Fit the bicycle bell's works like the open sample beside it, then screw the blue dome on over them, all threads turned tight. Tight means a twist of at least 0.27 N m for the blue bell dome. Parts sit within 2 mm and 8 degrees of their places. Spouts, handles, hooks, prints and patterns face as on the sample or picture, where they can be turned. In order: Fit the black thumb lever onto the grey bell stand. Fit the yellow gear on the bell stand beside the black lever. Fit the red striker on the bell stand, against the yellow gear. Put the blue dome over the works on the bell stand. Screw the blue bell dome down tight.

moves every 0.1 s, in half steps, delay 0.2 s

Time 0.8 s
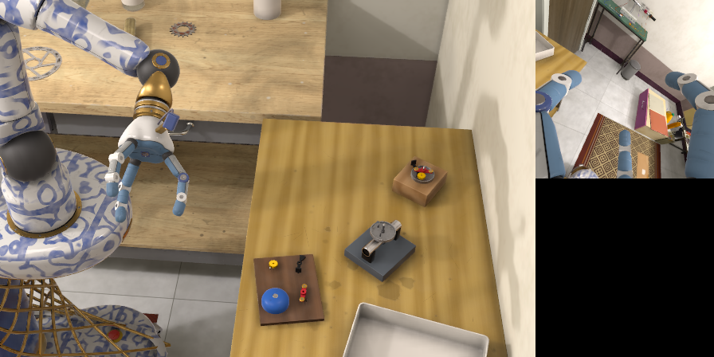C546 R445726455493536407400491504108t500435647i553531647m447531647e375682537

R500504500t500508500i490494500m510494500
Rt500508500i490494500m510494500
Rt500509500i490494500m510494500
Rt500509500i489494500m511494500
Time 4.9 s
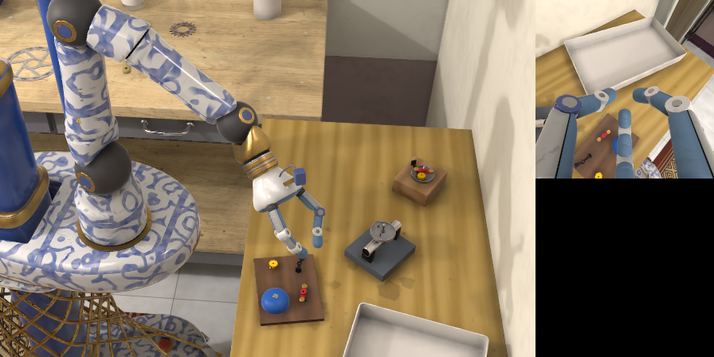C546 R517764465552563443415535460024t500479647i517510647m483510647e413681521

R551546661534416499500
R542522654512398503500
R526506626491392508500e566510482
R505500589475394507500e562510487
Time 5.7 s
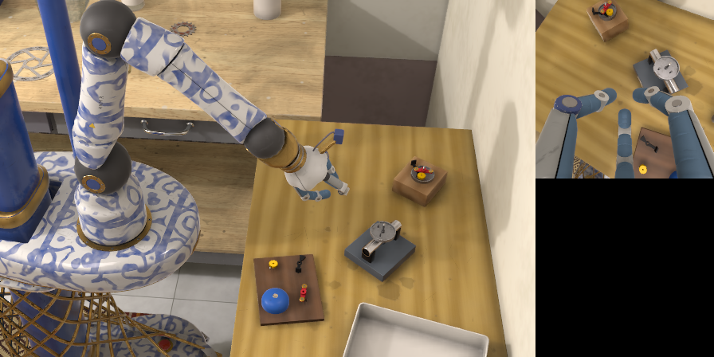C546 R530778517552580530505533406024t500479647i517510647m483510647e427682515

R465512465461430520500
R467508451463440520500
R468502445463448520500
R473498444467458520500
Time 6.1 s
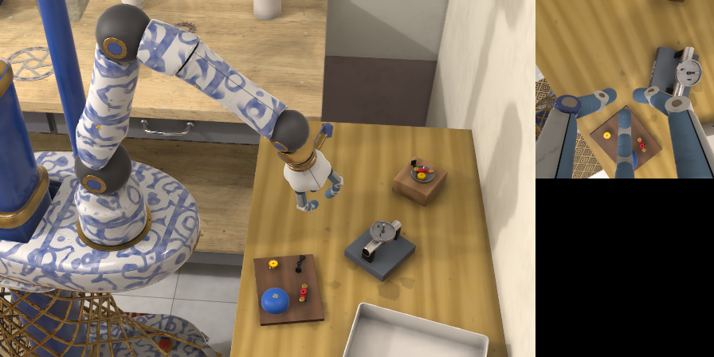C546 R523782513524594526554509416024t500479647i517510647m483510647e434684514

R478496446472466519500e539514488
R485494452475474515500e537514488
R488492461480482511500
R492494477488490507500
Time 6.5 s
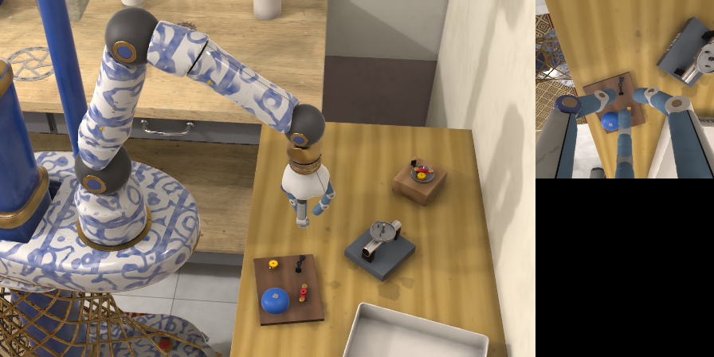C546 R517782500505600508575501434024t500479647i517510647m483510647e438685513

R495498490495496503500
R497500497498498501500
hold
hold
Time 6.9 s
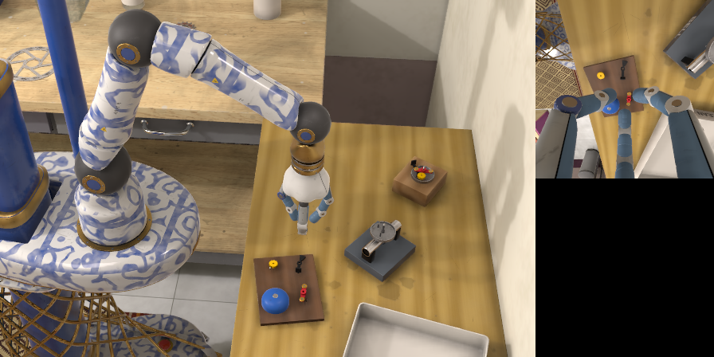C546 R516781496500600500580500440024t500479647i517510647m483510647e439686512

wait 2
R496498501
hold
R496500501
hold
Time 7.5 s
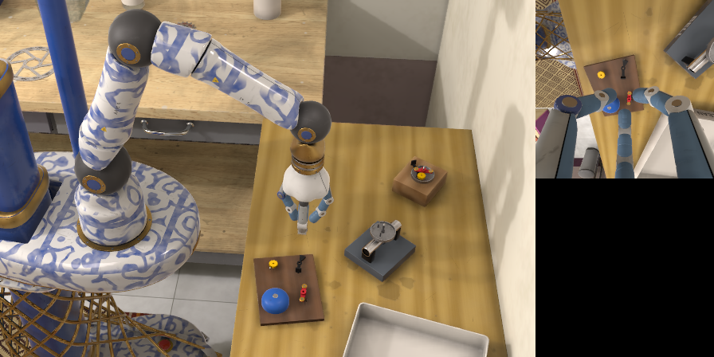C546 R515780496500600500580500440024t500479647i517510647m483510647e439686513

hold
R495512496
R494528492
R491552487501500498500
R489572486
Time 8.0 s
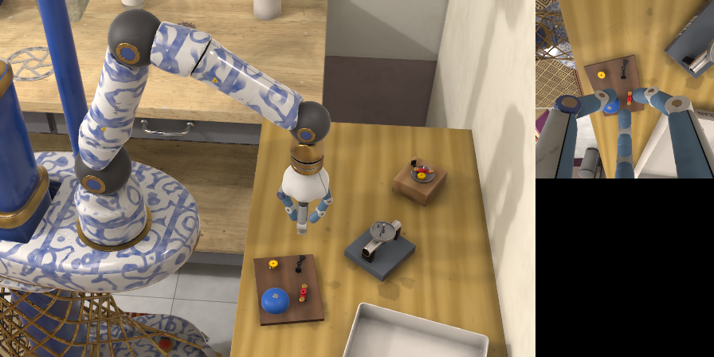C546 R515781496500600500580500440024t500479647i517510647m483510647e439686512

R493576490
R493568494500498500500
R494548498
R496532501
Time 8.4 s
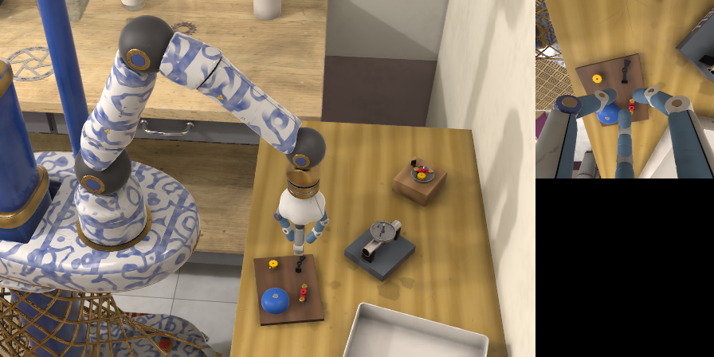C546 R514795493500600500580500440024t500479647i517510647m483510647e444688510

R498516501501500498500
hold
hold
hold
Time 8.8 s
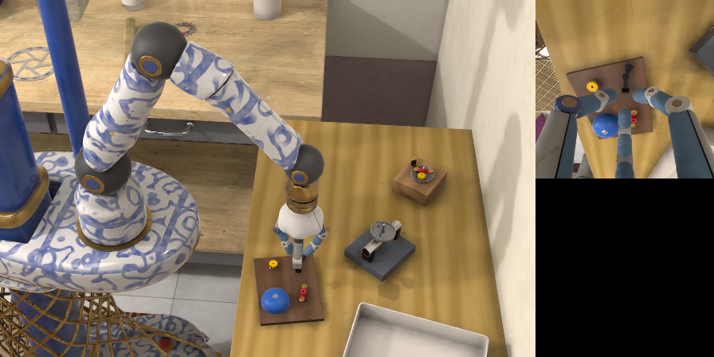C546 R514803492500600500580500440024t500479647i517510647m483510647e448690509

hold
R496508499
R497518497
R499530498
R498536499
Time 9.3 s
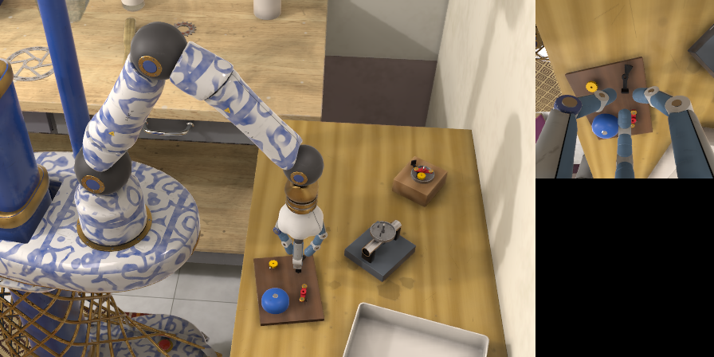C546 R514803492501600500580500440024t500479647i517510647m483510647e448690509

R498530501
R498520501
hold
hold
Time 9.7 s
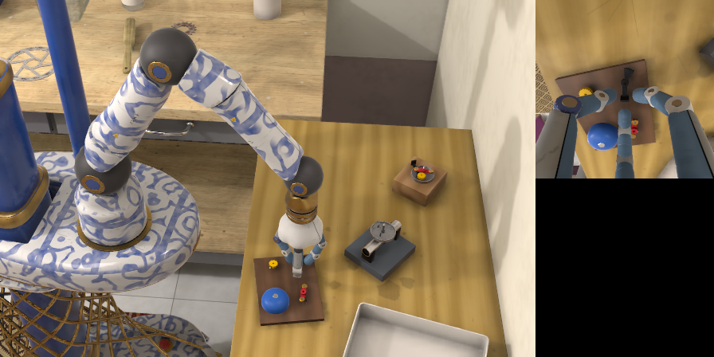C546 R514810492500600500580500440024t500479647i517510647m483510647e452692508

hold
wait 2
R496504499
hold
R498504499
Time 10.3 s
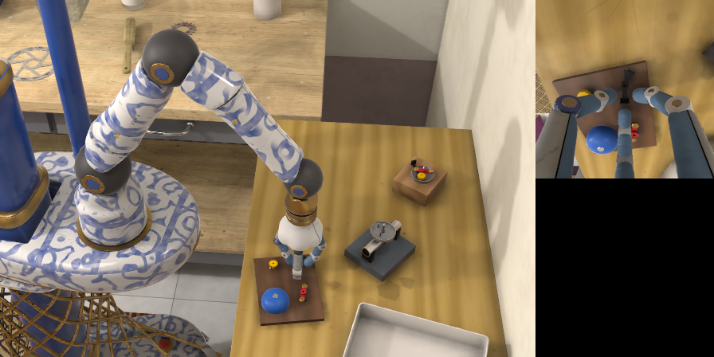C546 R514811492500600500580500440024t500479647i517510647m483510647e453692508

hold
hold
hold
hold
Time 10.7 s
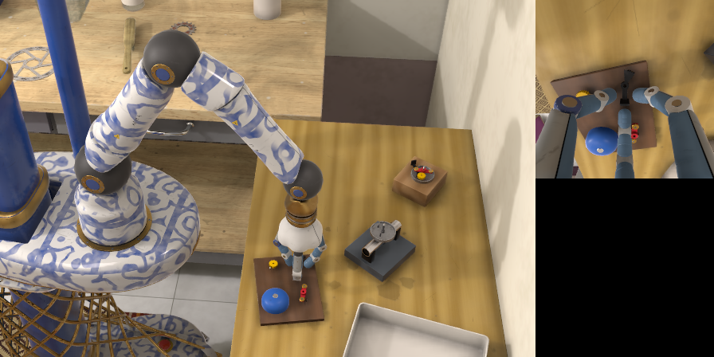C546 R514812492500600500580500440024t500479647i517510647m483510647e453692508

Rt500505500i495497500m505497500
hold
Rt500505500
Rt500505500i495497500m505497500
Rt500505500i495497500m505497500
Rt500505500i495497500m505497500
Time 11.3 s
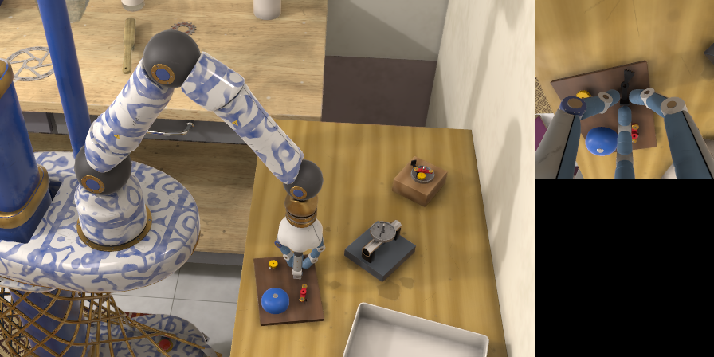C546 R514812492500600500580500440015t500484647i513508647m487508647e453692508

Rt500505500i495497500m505497500
Rt500505500i495497500
Rt500502498i496498497m505497497
Rt500505496i492496494m509495494
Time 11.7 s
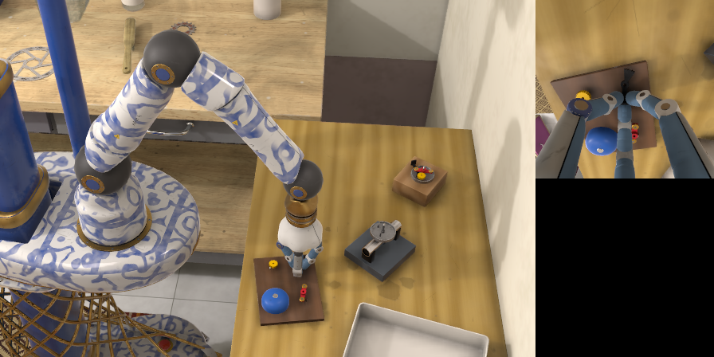C546 R514812492500600500580500440005t500490647i509505648m491505648e453692508

Rt500507495i489494492m512493492
Ri490495494m510494493
Ri491496495
hold
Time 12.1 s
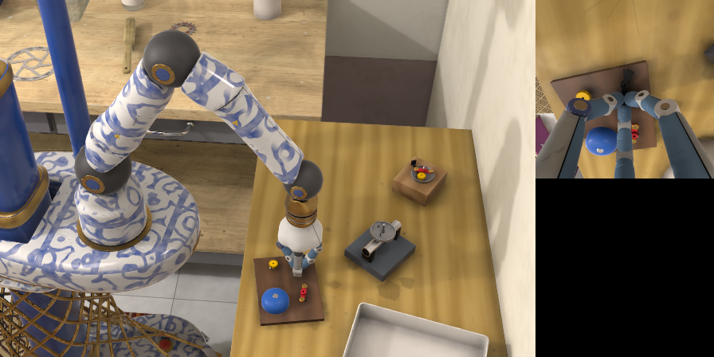C546 R514812492500600500580500440002t500490646i508504646m492504647e453692508

Rm510495494
hold
hold
R496488499
R498476501498502499500
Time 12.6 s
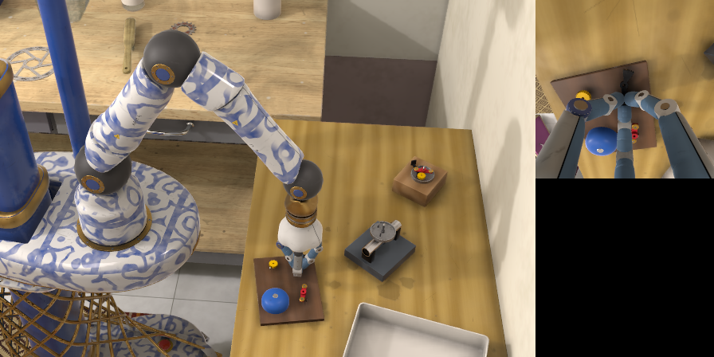C546 R514812492500600500580500440002t500491646i508504646m492504646e453692508

R501466502498504499500
R505460504500510500500
R514458508500526500500
R523464515500542500500t500506497i490497495m510494494
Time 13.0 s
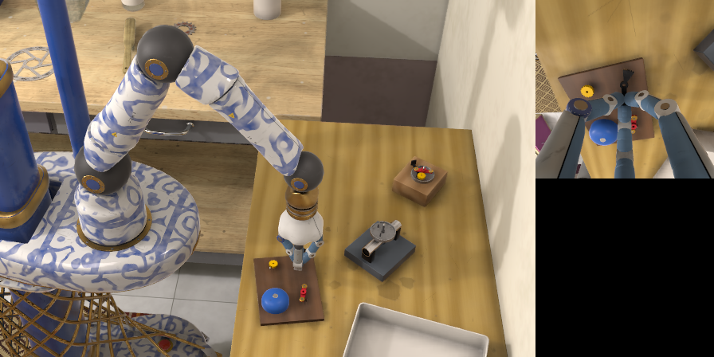C546 R514806492501600500579499438002t500491646i508504646m492505646e451691509

R530470519500558500500
R534472520500574500500
R534474520500584500500
R534478520500588500500
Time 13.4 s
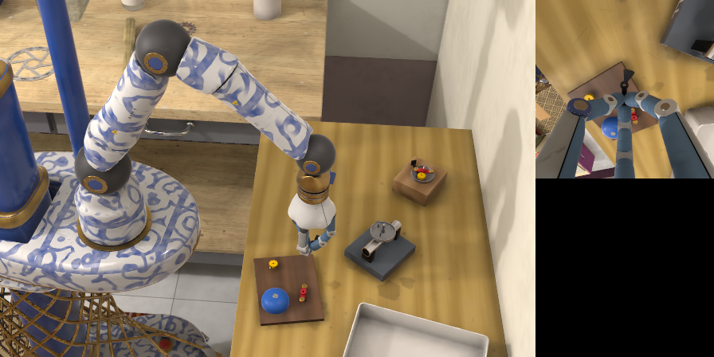C546 R519799495501600500558500418002t500490646i508504646m492504646e450690512

R536480521500590500500
R537480521500592500500
R537480521500592500500
R537482521500592500500
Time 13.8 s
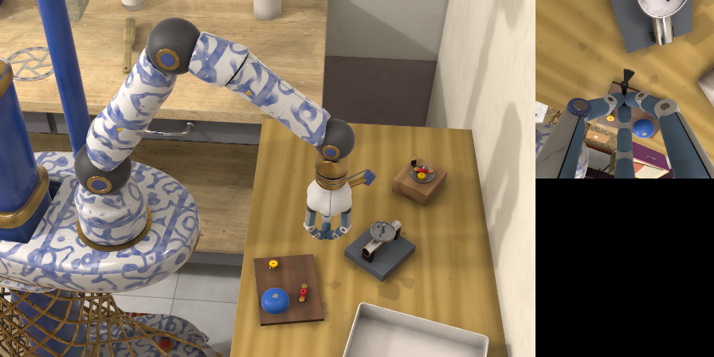C546 R527793499500600500496500400002t500490646i508504646m492504646e454692517

R537482521500592500500
R539484524500592500500
R539486524500590500500
R539488524500592500500
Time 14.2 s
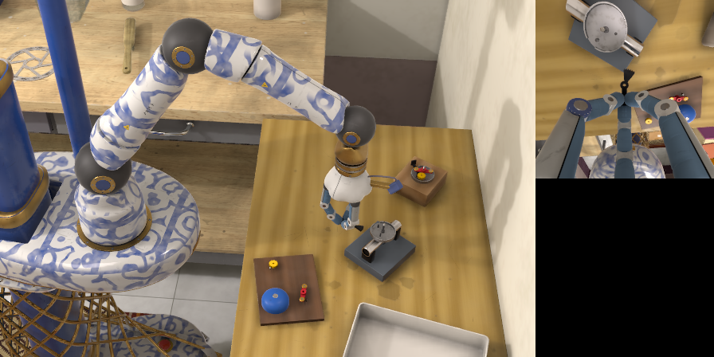C546 R536789504500600501433501425002t500490646i508504646m492504646e459696522

R539490524500590500500
R537492521499584502500
R534500518499570502500
R531508515499554502500e558570552
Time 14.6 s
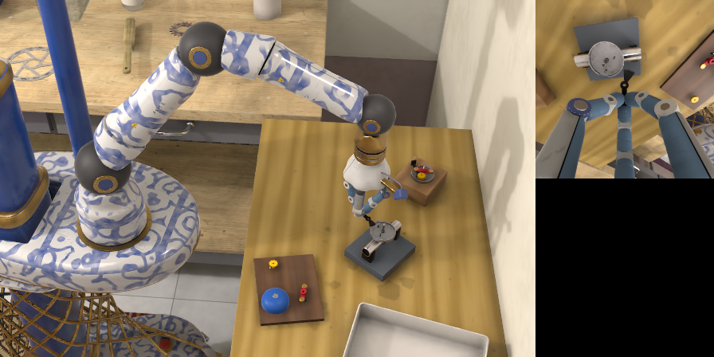C546 R547786509500600502400500492002t500490646i508504646m492504646e466701527

R523510513500540500500e557584577
R516512515499526498500e545580565
R505510506499516498500e534560535
Re525536507
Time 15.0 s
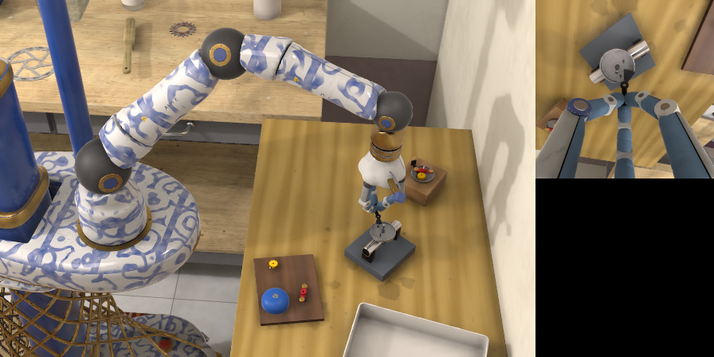C546 R553787513499600502404498529002t500490646i508504646m492504646e474711538

Ri490498495
R496500499
hold
hold
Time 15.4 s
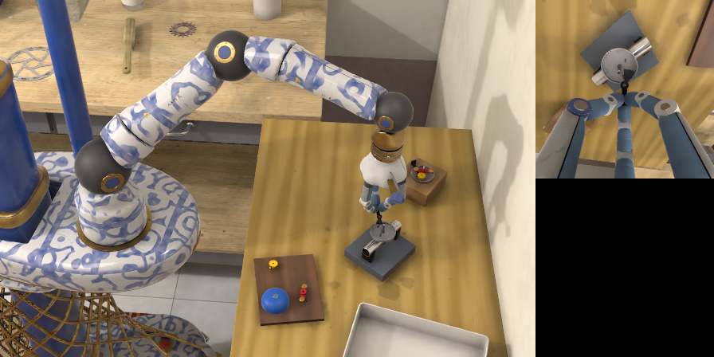C546 R554788514500600502406499533002t500491646i507504646m492504646e476717545

R496512501501498498500
R496522501501496498500
R496524501501496498500
R496520501499496496500
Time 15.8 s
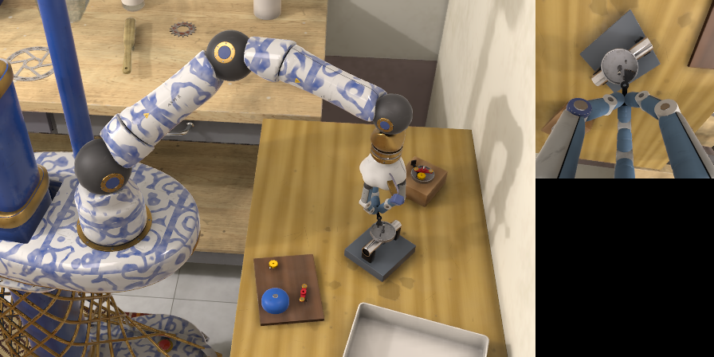C546 R554790513500600502405500532002t500491646i507504646m492504646e476717545

hold
R497502503
hold
hold
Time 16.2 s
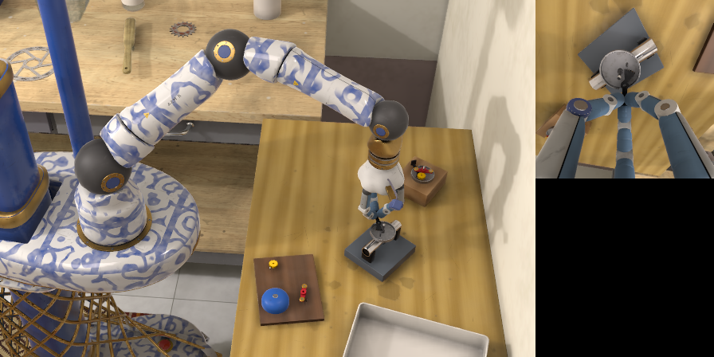C546 R554793514502600502405501530002t500491646i507504646m492504646e476717545

R496500499
hold
hold
R496500501
hold
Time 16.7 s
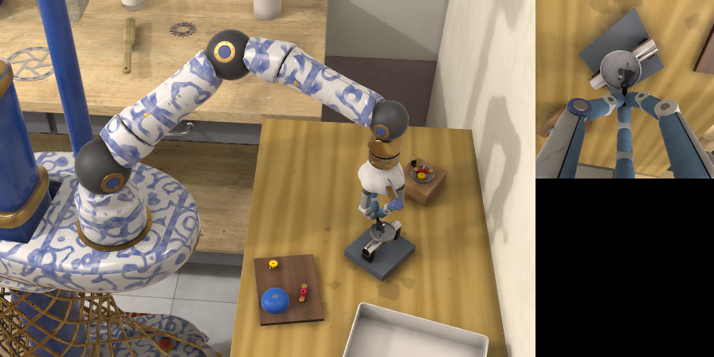C546 R554793514502600502405501530002t500491646i507504646m492504646e476717545

hold
R496504501
R495506503
R495506503
R495506503
R496506501
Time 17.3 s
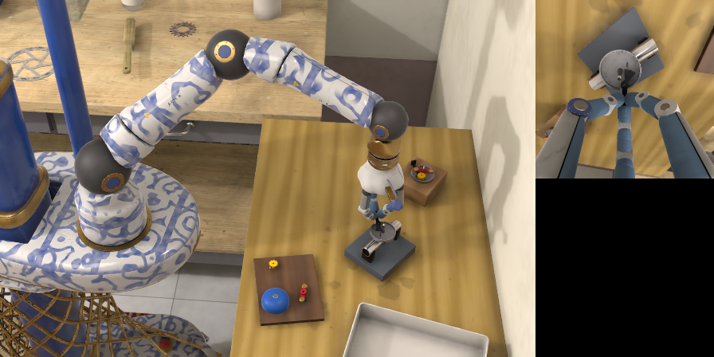C546 R554794514502600502405501530002t500491646i507504646m492504646e476717546

hold
R498502499
hold
hold
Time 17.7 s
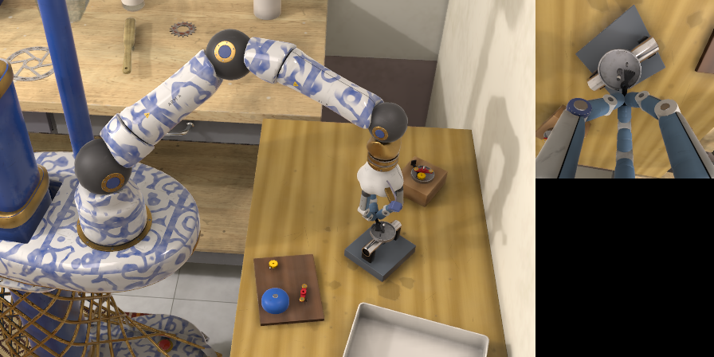C546 R554795514502600502405501530002t500491646i507504646m492504646e476717546

R496500501
hold
hold
R496502499
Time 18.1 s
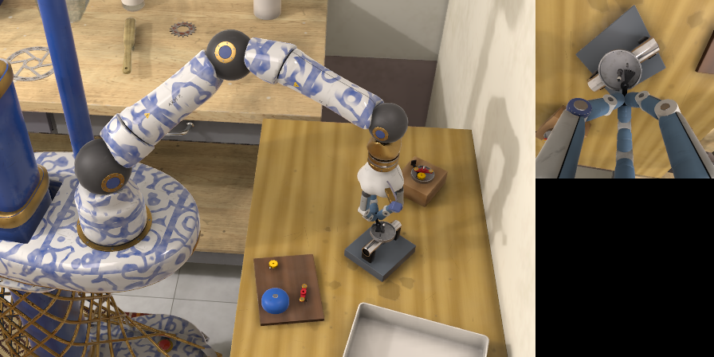C546 R554795514502600502405501530002t500491646i507504646m492504646e476718546

R496506499i491498496
hold
hold
R496500501500500500500
hold
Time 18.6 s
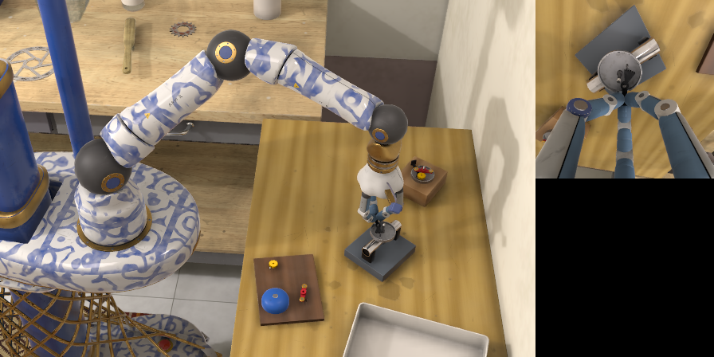C546 R554796514502600502405501530002t500491646i507504646m492504646e476718546

Rt499504498i493498497m508495495
Rt500501499i498499499m503498498
Rt500499500i501500500m499500500
Rt500499500i501501500m499501500
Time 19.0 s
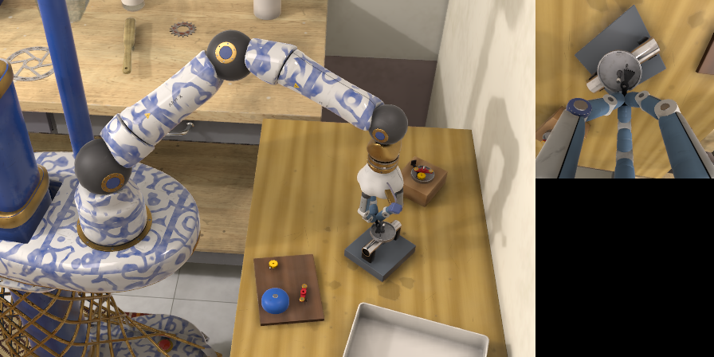C546 R554796514502600502405501530002t500491646i508504646m491505647e476718546

Rt500498500i502501500m499501500
Rt500497500i502502500m498501500
Rt500496500i503502500m497502500
hold
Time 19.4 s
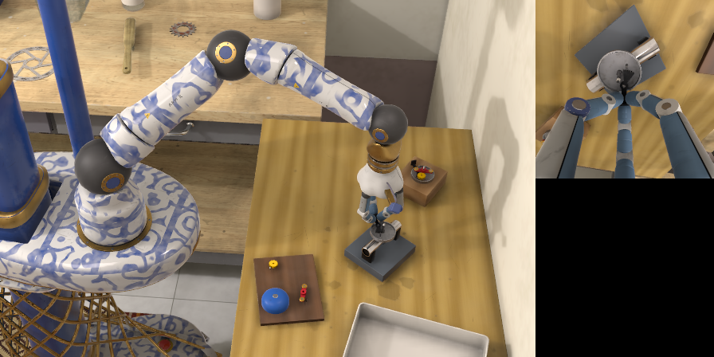C546 R554796514502600502405501530006t500489646i509505647m490506647e476718546

hold
Ri501501500
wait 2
R498488501t500494501i506503500m495503500
R496476499t500493501i507504500m494503500
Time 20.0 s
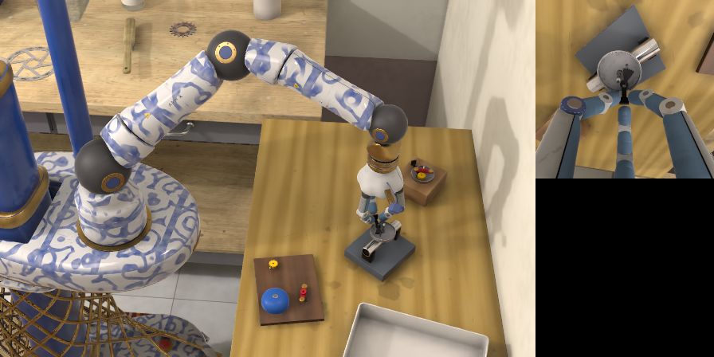C546 R554796514502600502405501530013t500485646i512507647m487508647e476718546

R485464496
R467460490500498500500
R437476480500496500500
R407500469500494500500e466466509
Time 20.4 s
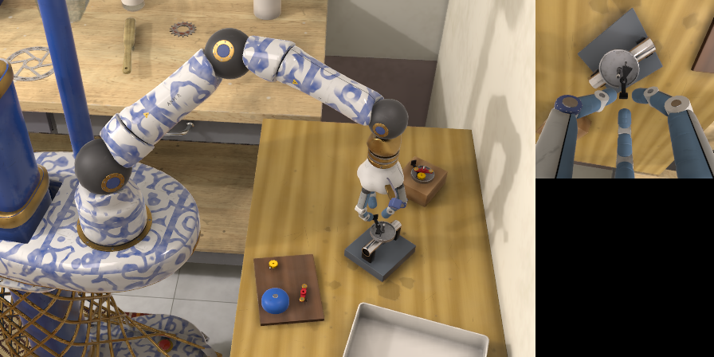C546 R553791513502600502405501530025t500479647i518510646m482510647e475716545

R390516464499490502500
R384524462498486501500
R386530462498484501500
R388532463498482501500
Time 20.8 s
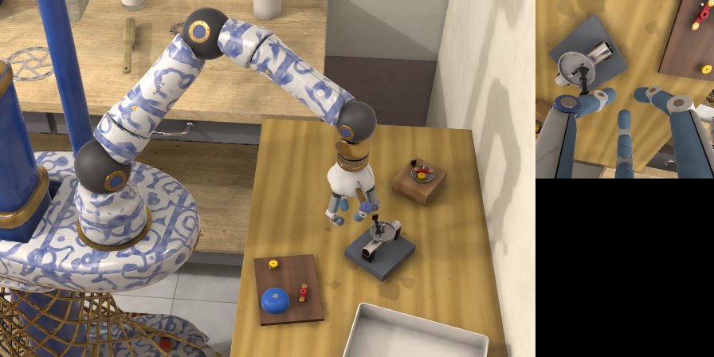C546 R536790507502600503403501525027t500478647i519511647m481511647e464705547

R399534466497482503500
R413534470497482503500
R432530476498486501500
R449526483498490501500
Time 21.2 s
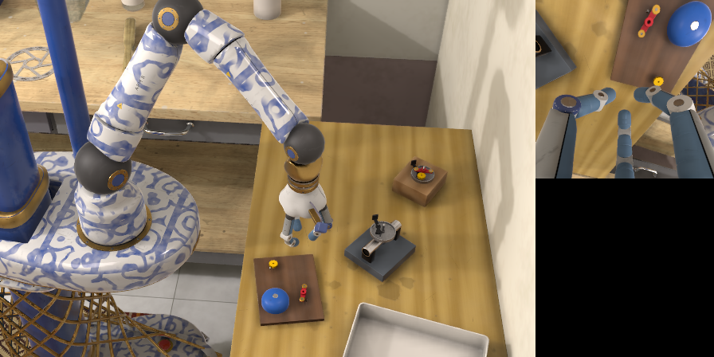C546 R515796500502600502401502515028t500478647i519511647m481511647e452695544

R465522490498494501500
R480518496498496501500
R490510499
hold
